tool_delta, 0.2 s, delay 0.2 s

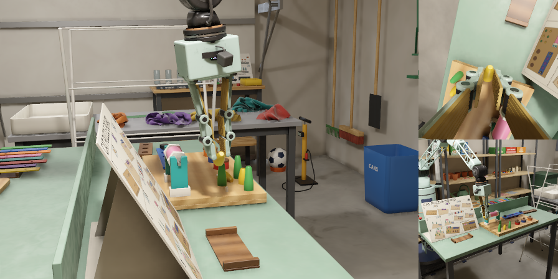R 14 240 1076, 9 99 9, -93 12 -35, 19. Base. Camera 396, 0 20 98, 100 2 0

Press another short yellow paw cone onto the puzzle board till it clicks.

R397495509502545475481 B500500500
